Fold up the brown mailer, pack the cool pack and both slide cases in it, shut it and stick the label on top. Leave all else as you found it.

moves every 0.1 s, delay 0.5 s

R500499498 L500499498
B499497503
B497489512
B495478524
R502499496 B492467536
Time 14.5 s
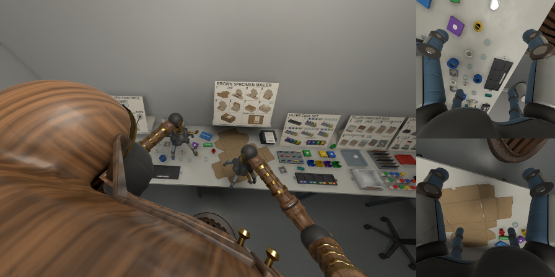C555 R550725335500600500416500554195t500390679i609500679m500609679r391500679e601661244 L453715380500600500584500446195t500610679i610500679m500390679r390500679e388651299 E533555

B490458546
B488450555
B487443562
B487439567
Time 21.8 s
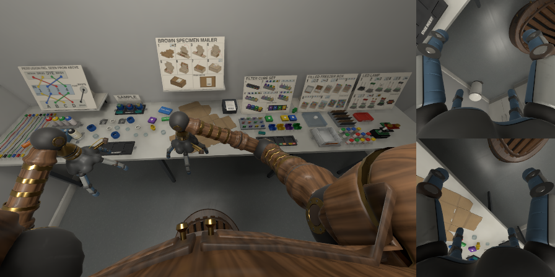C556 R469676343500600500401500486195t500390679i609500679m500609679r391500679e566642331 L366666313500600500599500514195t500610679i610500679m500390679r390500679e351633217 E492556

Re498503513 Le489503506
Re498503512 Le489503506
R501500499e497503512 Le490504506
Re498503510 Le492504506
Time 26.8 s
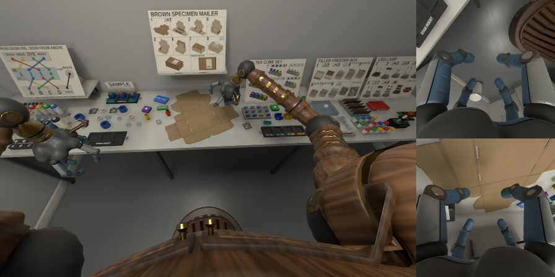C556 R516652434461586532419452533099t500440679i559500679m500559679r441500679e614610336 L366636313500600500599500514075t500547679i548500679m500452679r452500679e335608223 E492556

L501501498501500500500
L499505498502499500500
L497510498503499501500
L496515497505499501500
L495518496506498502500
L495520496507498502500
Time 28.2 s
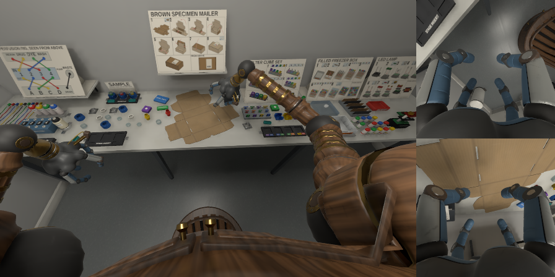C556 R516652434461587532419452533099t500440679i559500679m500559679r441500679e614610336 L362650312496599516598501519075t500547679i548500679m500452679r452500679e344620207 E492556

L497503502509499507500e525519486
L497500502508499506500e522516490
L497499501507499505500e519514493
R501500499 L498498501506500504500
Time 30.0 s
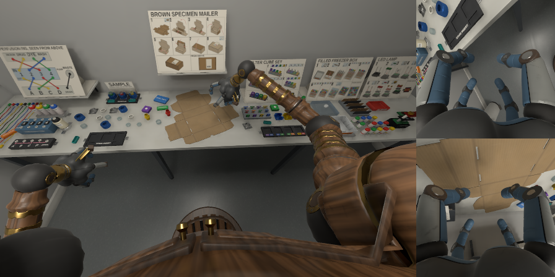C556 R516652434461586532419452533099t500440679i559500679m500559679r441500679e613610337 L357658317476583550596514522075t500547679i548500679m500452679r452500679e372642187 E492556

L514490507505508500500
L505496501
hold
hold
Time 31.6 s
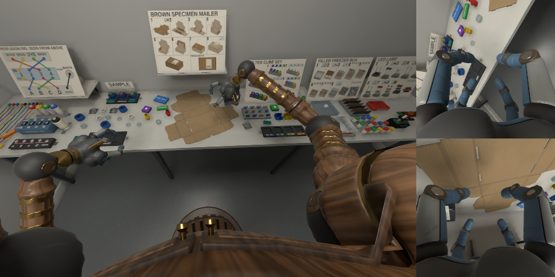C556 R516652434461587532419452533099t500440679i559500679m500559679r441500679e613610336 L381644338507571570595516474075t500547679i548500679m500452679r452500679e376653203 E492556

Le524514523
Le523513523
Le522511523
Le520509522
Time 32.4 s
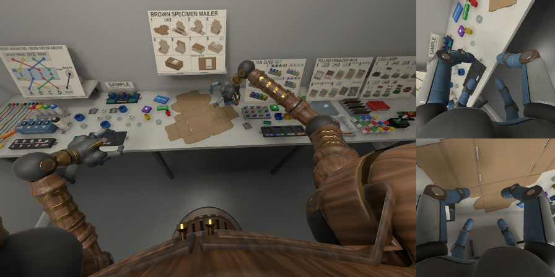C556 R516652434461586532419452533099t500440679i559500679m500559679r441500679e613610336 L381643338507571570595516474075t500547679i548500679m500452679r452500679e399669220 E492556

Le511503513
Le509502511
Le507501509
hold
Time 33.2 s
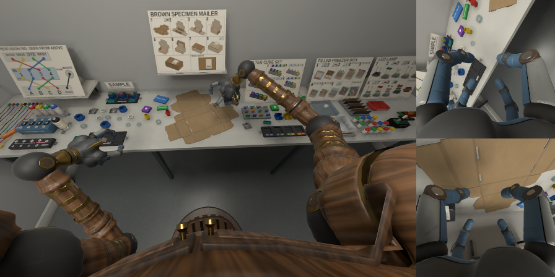C556 R516652434461586532419451533099t500440679i559500679m500559679r441500679e613610336 L381643338507571570595516474075t500547679i548500679m500452679r452500679e414674235 E492556

hold
L502501500
L504501500500501499500
L505502501
L505502501500501499500
L506503501500501498500
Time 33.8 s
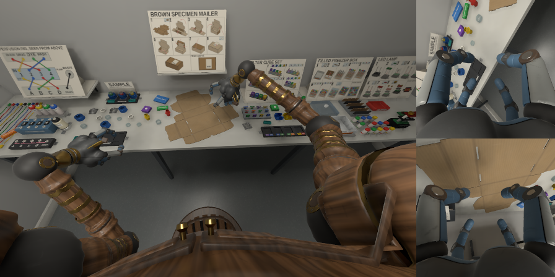C556 R516652434461586532419451533099t500440679i559500679m500559679r441500679e613610336 L381644338507571570595516474075t500547679i548500679m500452679r452500679e415674236 E492556

L507503502501501498500
L508503503501501498500e504501500
L509503503500501498500e501501499
L509503503500501497500e503501500
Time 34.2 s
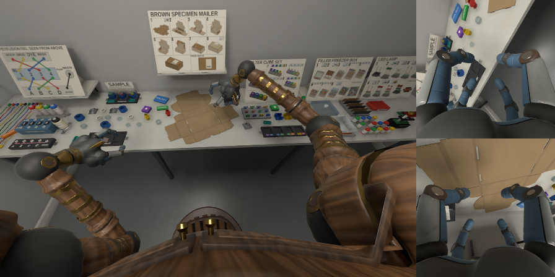C556 R516652434461586532419451533099t500440679i559500679m500559679r441500679e613610336 L382644338508571570595515473075t500547679i548500679m500452679r452500679e417675237 E492556

L511503504501501497500e506501501
L512504505501502497500e506501501
L513503505501502497500e506501502
L514502506501502497500e507500502
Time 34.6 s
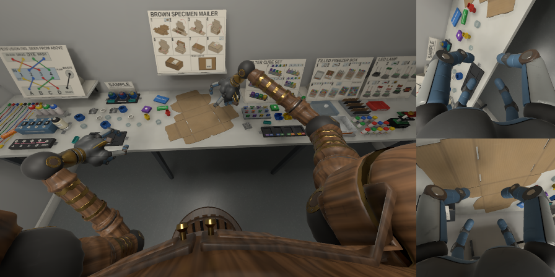C556 R516652434461586532419451533099t500440679i559500679m500559679r441500679e613610336 L386646340511570570595513472075t500547679i548500679m500452679r452500679e420675237 E492556

L515502507501502496500e507500503
L515501508502502496500e508500504
L516500509502502496500
L517500509502502496500
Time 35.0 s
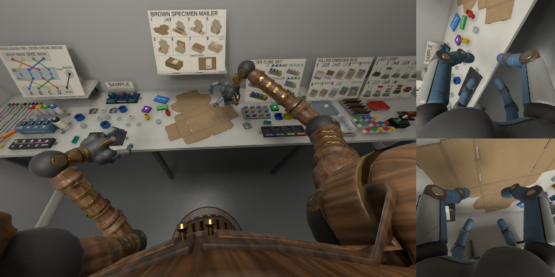C556 R516652434461586532419451533099t500440679i559500679m500559679r441500679e613610336 L390647342515569571595509470075t500547679i548500679m500452679r452500679e423676238 E492556

L518499510502503496500
L518497511503503496500e505500504
L518496511503503496500e511500509
L519493512503503496500e513499512
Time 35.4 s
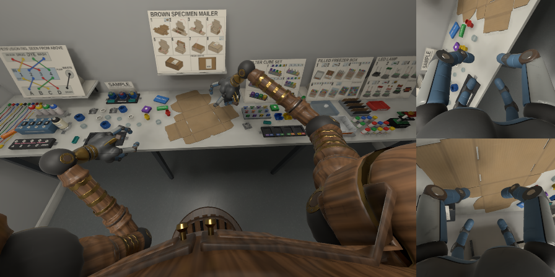C556 R516652434461586532419451533099t500440679i559500679m500559679r441500679e613610336 L397648346521567571594505467075t500547679i548500679m500452679r452500679e427676240 E492556

L519492513504503496500e511499512
L520491514504503496500e512499514
L520489515504503496500e512499515
L519486516505503496500e511497517
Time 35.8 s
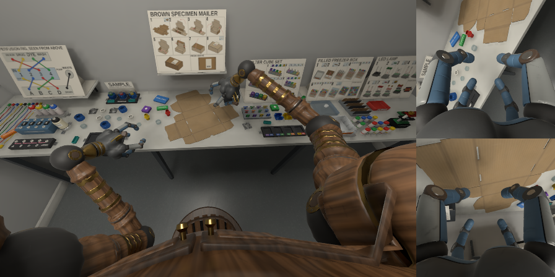C556 R516652434461586532419451533099t500440679i559500679m500559679r441500679e613610336 L405647351528563572593500464075t500547679i548500679m500452679r452500679e431676242 E492556

L520484517506504497500e510497518
L520481518506504497500e509497519
L520478518506504496500e508496521
L520476519507504496500e507495521
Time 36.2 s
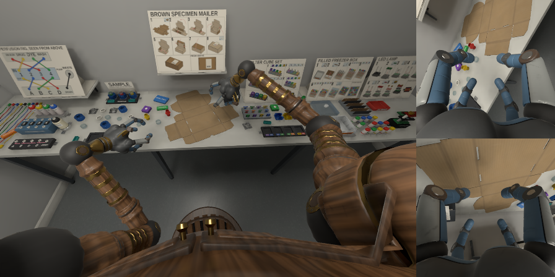C556 R516652434461586532419451533099t500440679i559500679m500559679r441500679e613610336 L413644357535558574591497460075t500547679i548500679m500452679r452500679e436676247 E492556

L520474519507505497500e505495521
L519472518507505497500e503494522
L518470517508504498500e501494522
L518469517508504498500e500494522
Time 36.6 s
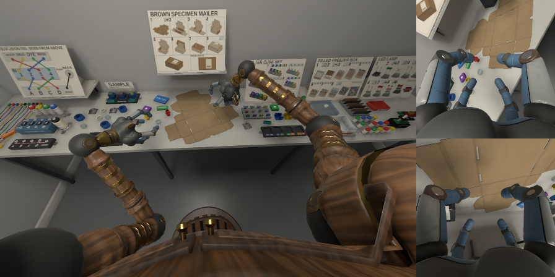C556 R516652434461586532419451533099t500440679i559500679m500559679r441500679e613610336 L422637366541550576589496454075t500547679i548500679m500452679r452500679e440675254 E492556

L516468516508505499500e498493523
L515468515508505499500e495492523
L514468514508505500500e493492522
L514467513508504501500e492491522
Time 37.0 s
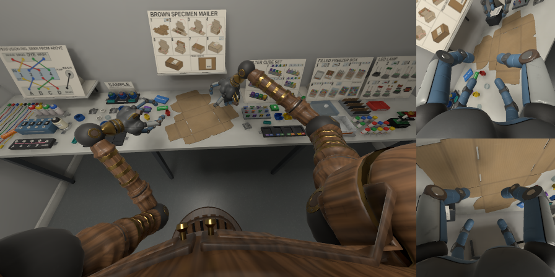C556 R516652434461586532419451533099t500440679i559500679m500559679r441500679e613610336 L432626374549541577585496448075t500547679i548500679m500452679r452500679e442672264 E492556

L513467512507504501500e490490522
L513469510507505501500e488490521
L512470509507505502500e486490520
L511471508507504503500e484490519
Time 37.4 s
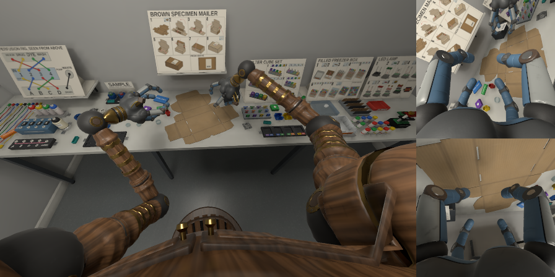C556 R516652434461586532419451533099t500440679i559500679m500559679r441500679e613610336 L439612382555532577581501442075t500547679i548500679m500452679r452500679e441669274 E492556

L510473507506504503500e483489518
L510475506506504504500e481489517
L510477506505504504500e480488516
L510480505504504505500e478488515
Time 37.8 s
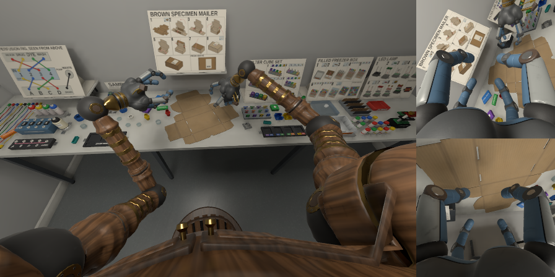C556 R516652434461586532419451533099t500440679i559500679m500559679r441500679e613610336 L446598388560525576577509437075t500547679i548500679m500452679r452500679e436665283 E492556

L509483504504504505500e477488513
L507486503504504505500e477489511
L507489503503504506500e476489509
L506492503502503506500e475488508
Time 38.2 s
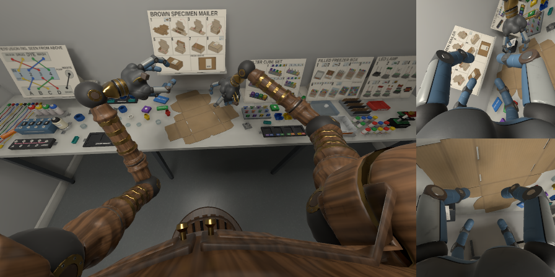C556 R516652434461586532419451533099t500440679i559500679m500559679r441500679e613610336 L451586392563522575572519434075t500547679i548500679m500452679r452500679e429660291 E492556

L505495503502503506500e475488506
L504499502501503507500e475489505
L503502502500503507500e474489504
L502504502500502507500e474489502
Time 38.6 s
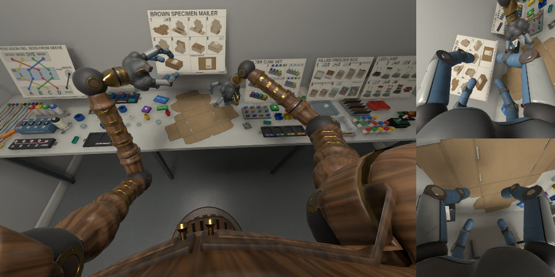C556 R516652433461586532419451533099t500440679i559500679m500559679r441500679e613610336 L456579394565523572566529431075t500547679i548500679m500452679r452500679e419655297 E492556

L501507502500502507500e474489500
L500510501499502507500e474489499
L498512501498502506500e475489498
L497513501498502506500e476489498
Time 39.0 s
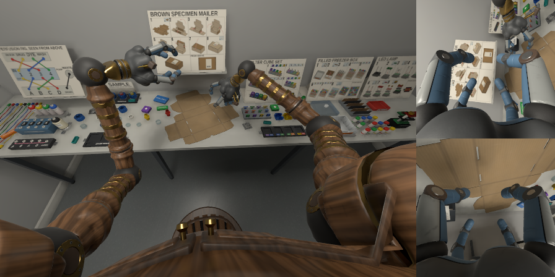C556 R516652433461586532419451533099t500440679i559500679m500559679r441500679e613610335 L459577396566528570560537429075t500547679i548500679m500452679r452500679e408650300 E492556

L497516500497501507500e476489497
L497518499497501507500e476488496
L496519499497502507500e477489495
L495519498498503508500e478489495
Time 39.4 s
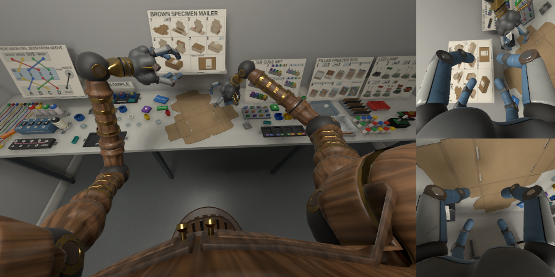C556 R516652433461586532419451533099t500440679i559500679m500559679r441500679e613610335 L460581398564536568554542427075t500547679i548500679m500452679r452500679e397645300 E492556

L495520496498503508500e479488495
L495521495497503508500e480488494
L494522495496503507500e481489494
L493521495497502507500e482489494
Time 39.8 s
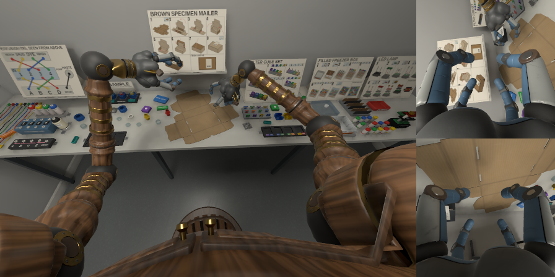C556 R516652433461586532419451533099t500440679i559500679m500559679r441500679e613610335 L459588398561545565548544424075t500547679i548500679m500452679r452500679e386640298 E492556

L493522495497502507500e484490494
L493521495496502506500e485490495
L492520494496502505500e486491495
L492519494497502505500e487492494
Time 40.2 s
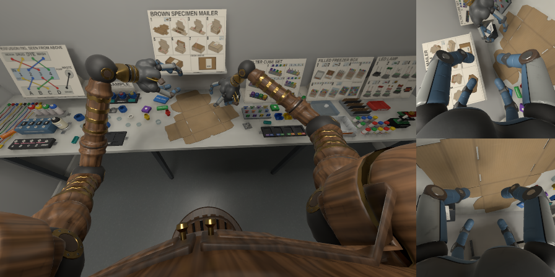C556 R516652433461586532419451533099t500440679i559500679m500559679r441500679e614610335 L457598397558554561539547421075t500547679i548500679m500452679r452500679e377636295 E492556

L492517494497501505500e488492495
L492516494497501504500e490493495
L493514494497501503500e491494496
L493513495497501503500e492494497
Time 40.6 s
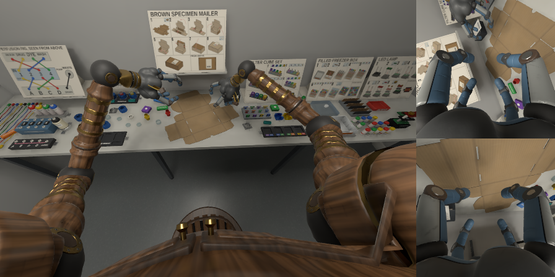C556 R516652433461586532419451533099t500440679i559500679m500559679r441500679e614610335 L454608396554562556532546418075t500547679i548500679m500452679r452500679e370633292 E492556

L494512495498501503500e493494497
L495509496498500503500e495495498
L497507496e496496499
L497505497499501501500
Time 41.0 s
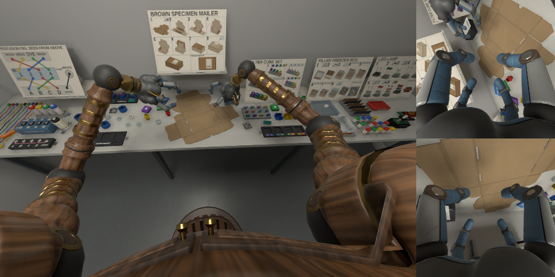C556 R516652433461586532419451533099t500440679i559500679m500559679r441500679e614610336 L450617393551568552528545415075t500547679i548500679m500452679r452500679e364630288 E492556

L498503497499501501500
L499501498
hold
hold
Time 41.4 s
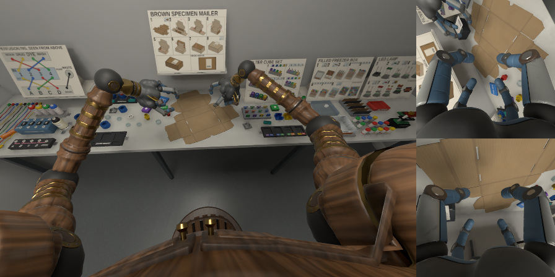C556 R516652433461586532419451533099t500440679i559500679m500559679r441500679e614610336 L447622392548572550525543413075t500547679i548500679m500452679r452500679e361628286 E492556

hold
hold
hold
L499499498
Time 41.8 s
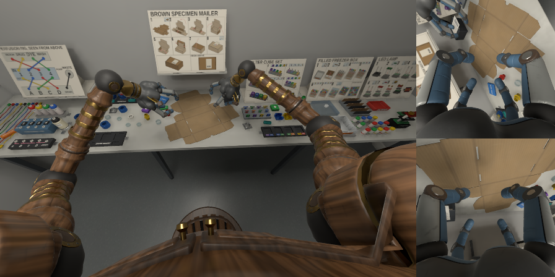C556 R516652433461586532419451533099t500440679i559500679m500559679r441500679e614610336 L446624391548573548524542413075t500547679i548500679m500452679r452500679e360627285 E492556

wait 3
R497504511 L501517512494500503500
R495510523501500500500 L503534525489500506500
R494515528e481497513 L504542530487500507500e512482534
R495516527502501501500e481498512 L502542528486499507500e514481534
R495515525 L502541524486499507500e518483534
R496515523 L502540522487500507500
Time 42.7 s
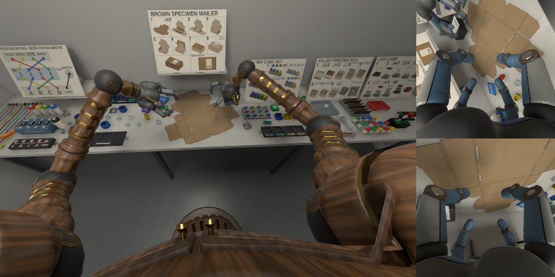C556 R516652433461586532419451533099t500440679i559500679m500559679r441500679e614610336 L446624391548573548524542413075t500547679i548500679m500452679r452500679e360627285 E492556

R497516522 L501542522489500507500
R497518522 L501544522490500506500
R498520521500500499500 L500545520494499504500e523498520
R499519519499500499500 L499541517e517504510
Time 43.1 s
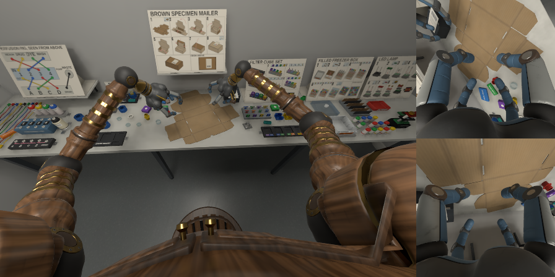C556 R514658445461586533420451533099t500440679i559500679m500559679r441500679e607609340 L447642402541585533521526406075t500547679i548500679m500452679r452500679e365621298 E492556

R499511511 L498525509
R499503502 L499508501
hold
hold
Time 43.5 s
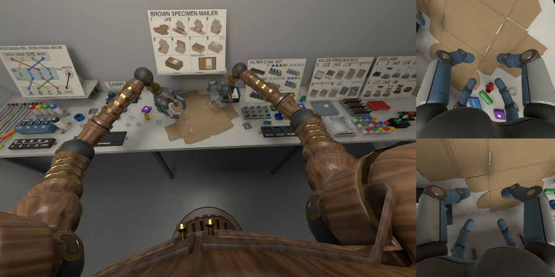C556 R512666455461586533420450533099t500440679i559500679m500559679r441500679e598610344 L447661412532593516519510402075t500547679i548500679m500452679r452500679e375616311 E492556

hold
hold
L500500500
R499499499
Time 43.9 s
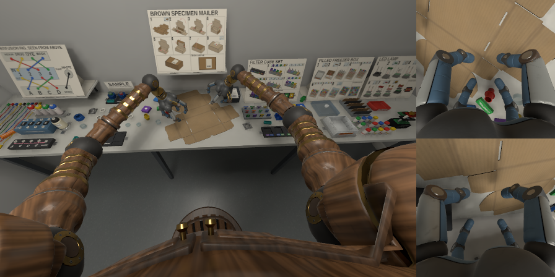C556 R512671460461586532419451534099t500440679i559500679m500559679r441500679e592609346 L447673416531594514519508402075t500547679i548500679m500452679r452500679e379618312 E492556

hold
hold
L500499499
R500499499
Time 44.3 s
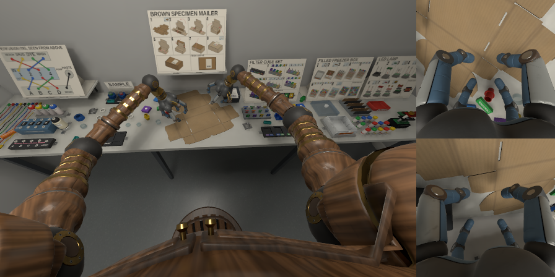C556 R512671461461586532419451534099t500440679i559500679m500559679r441500679e592609347 L446673417531594515520509402075t500547679i548500679m500452679r452500679e379618312 E492556

R500504499 L500504499
R499512500 L499514498
R499517500 L499520498
R500515499 L499518499
R500511499 L499514499
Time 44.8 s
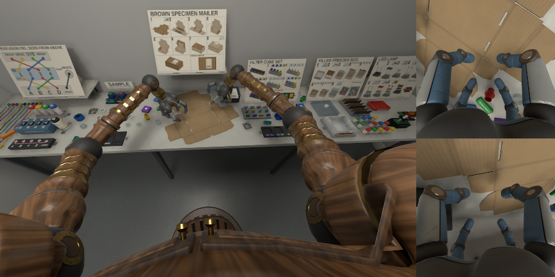C556 R512671461461586532419451534099t500440679i559500679m500559679r441500679e592609347 L446673417531594515520509402075t500547679i548500679m500452679r452500679e379618312 E492556

R500508499 L500511498
R499505496 L501507497
R498504493e498500501 L503502496500501500500
R497503488500501500500t500497501 L503501495500502500500
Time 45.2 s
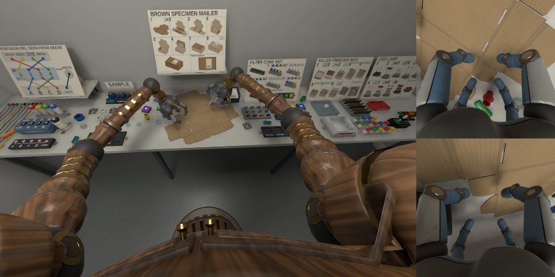C556 R512676461461586532419451534099t500440679i559500679m500559679r441500679e590611347 L446678417531594515519509402075t500547679i548500679m500452679r452500679e380621311 E492556

R498502483500503500500t500495501 L499501493500503500500r498501501
R500502479500505500500t500494501 L495501492500505499500
R500502477499506501500t500493502 L493500491500505499500r496502502e495498498
R499501477499505501500t500492502 L492500491500505500500r495502502
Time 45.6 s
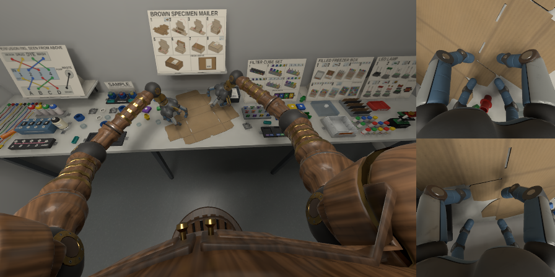C556 R512680461462586532419451533097t500443678i559500679m500559679r441500679e589613346 L446683417531594515520509402075t500547679i548500679m500452679r453499678e381623311 E492556

R499502478499505501500t500492502 L492500491500505500500
R499503478499505501500t500492501 L493500492499505499500r494502502
R499503478500505501500 L494501492499505499500r493502502
R499503478500505501500t500491502e509509490 L493501492500505500500
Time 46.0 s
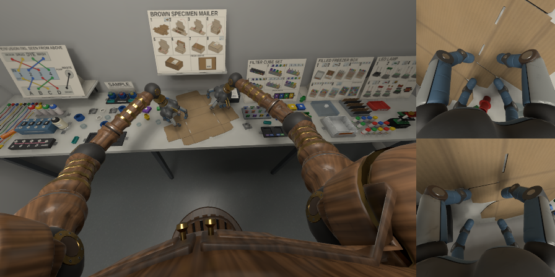C556 R511680456464587534420452536095t500444678i559500679m500559679r441500679e594615343 L446683414531594514515509402075t500547679i548500679m500452679r455499678e380623309 E492556

R500503478499506501500t500491502 L493501491500505500500r492502502
R499503478499506501500t500490502 L494501492499505500500r491502503
R498503478500505501500 L495501492499505500500
R498503478500505501500t500490501 L495501492500505500500r490503503
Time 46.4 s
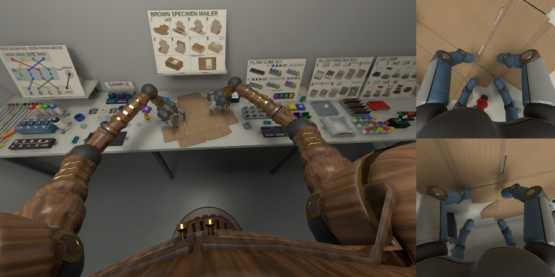C556 R511680447466587537423452543097t500443678i559500679m500559679r441500679e599619339 L443683411532594511507509401075t500547679i548500679m500452679r455499678e377623308 E492556

R498503479499505501500 L495501491500505499500
R498504479499505501500 L494501491499505499500
R498504478500505501500t500490502 L494502492499505500500r490503502
R498504482500504501500 L496502494499504500500
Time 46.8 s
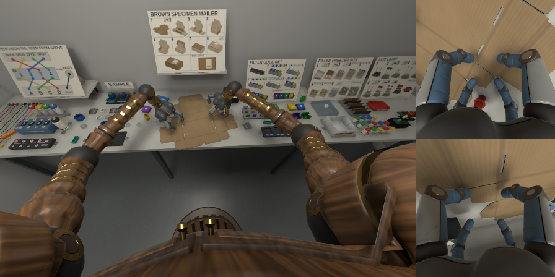C556 R511680439469587539427452548098t500442679i559500679m500559679r441500679e604623334 L440683408533594509500509400075t500547679i548500679m500452679r455500678e375623306 E492556

R499503490t500490502 Lr489503503
Re500501499
Lr489503503
hold
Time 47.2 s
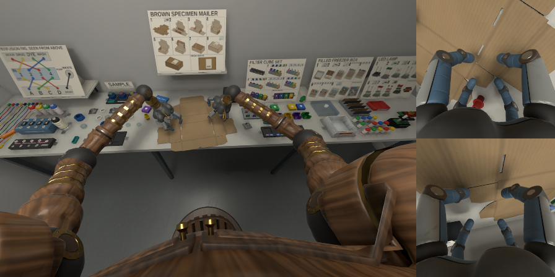C556 R511680431472587541430452553099t500441678i559500679m500559679r441500679e606627330 L438683405534594506492509401075t500547679i548500679m500452679r454500679e373623305 E492556

R501499500t500499500i497500499m500497499r503500499 L499500499t500498499i497500499m500503499r500501500
R504491503500501501500t500506499i490500498m500490498r510500498 L499496502t500495499i492500498m500508498r506500499
R505486506499505503500t500508498i489500498m500489498r511500498 L500491504t500492497i488500496m500512496r512500496
R504487506496510506500t500509498i490500498m500490498r510500498 L501487503t500490497i486500496m500514496r515499495
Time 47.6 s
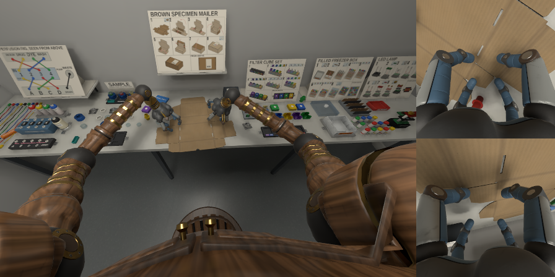C556 R511679427474587542432452556099t500441679i559500679m500559679r441500679e607629328 L437683404534594505489509401075t500547679i548500679m500452679r453500678e373623305 E492556

R501492504494513508500t500508498i491500498m500490498r510500498 L504483502t500503501i505500502m500495502r496500501e500489508
R500493503493515508500t500499501i502500501m500502501r498500501 L508478502t500506503
R500494502493515508500t500502501i497500501m500497501r503500501 L513475502i509500503m500491503r491500503
R500495502493515508500t500497502i506500503m500507503r493500503e492502503 L517477503
